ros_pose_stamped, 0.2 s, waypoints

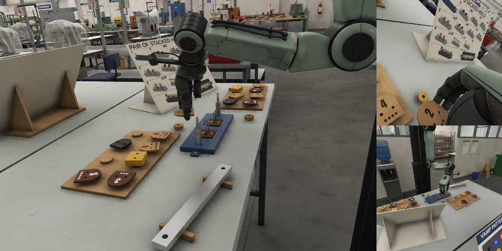R 456 -153 92, 2 -1 -100, 13 -99 1, 51, tips 20 21 149, 31 91 150, 8 90 150, -13 50 68. Base. Camera 370 649 368, 10 -92 -38, -99 -7 -7
pose: {position: {x: 0.4559, y: -0.1534, z: 0.0918}, orientation: {x: 0.998, y: 0.064, z: 0.009, w: 0.003}}
gripper: {position: 0.0508}
thumb: {thumb_x: 0.0198, thumb_y: 0.0207, thumb_z: 0.1486}
index: {index_x: 0.0309, index_y: 0.0910, index_z: 0.1499}
middle: {middle_x: 0.0079, middle_y: 0.0903, middle_z: 0.1498}
ring: {ring_x: -0.0133, ring_y: 0.0504, ring_z: 0.0677}
base: {forward: 0.0000, left: 0.0000, turn_left: 0.000}

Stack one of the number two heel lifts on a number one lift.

pose: {position: {x: 0.4129, y: -0.1428, z: 0.0950}, orientation: {x: 0.999, y: -0.054, z: 0.000, w: 0.001}}
gripper: {position: 0.0361}
thumb: {thumb_x: 0.0207, thumb_y: 0.0365, thumb_z: 0.1464}
index: {index_x: 0.0305, index_y: 0.0828, index_z: 0.1488}
middle: {middle_x: 0.0083, middle_y: 0.0819, middle_z: 0.1478}
ring: {ring_x: -0.0133, ring_y: 0.0522, ring_z: 0.0670}
